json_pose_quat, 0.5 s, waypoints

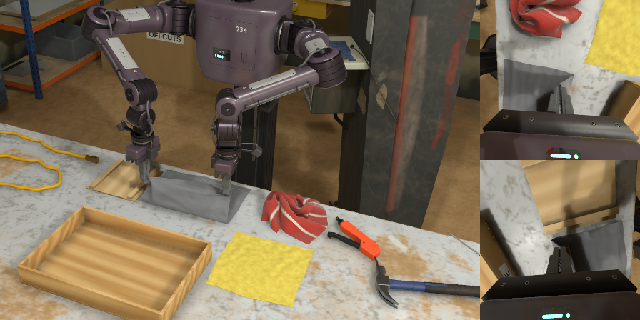R 484 -143 88, 0 0 -100, -99 17 0, 2. L 468 127 101, -1 1 -100, 99 14 -1, 2. Base. Camera 1833 669 1114, -80 -29 -53, -37 93 3
{"right": {"position": [0.484, -0.143, 0.088], "rotation": [0.001, -0.644, 0.765, 0.001], "gripper": 0.002}, "left": {"position": [0.468, 0.127, 0.101], "rotation": [0.004, -0.657, -0.754, 0.000], "gripper": 0.002}, "base": [0.000, 0.000, 0.000]}

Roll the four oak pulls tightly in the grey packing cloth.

{"right": {"position": [0.482, -0.143, 0.083], "rotation": [0.000, -0.644, 0.765, 0.001], "gripper": 0.003}, "left": {"position": [0.463, 0.128, 0.095], "rotation": [0.005, -0.663, -0.748, 0.001], "gripper": 0.004}}
